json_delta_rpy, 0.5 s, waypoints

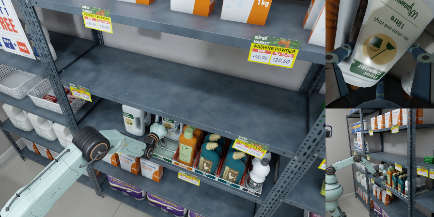R 794 -205 145, 100 -6 0, 6 100 3, 119, tips 0 -66 145, 58 36 147, -58 35 147. Base. Camera -35 -556 1071, 66 30 -69, 42 -91 0

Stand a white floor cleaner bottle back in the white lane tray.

{"arm": {"position": {"x": -1.9, "y": -1.8, "z": 0.0}, "thumb": {"thumb_x": 0.0, "thumb_y": 1.2, "thumb_z": -0.4}, "index": {"index_x": 0.4, "index_y": 0.1, "index_z": -0.1}, "middle": {"middle_x": -0.3, "middle_y": 0.3, "middle_z": -0.1}}, "base": {"forward": -0.1, "left": 0.0, "turn_left": 0.0}}
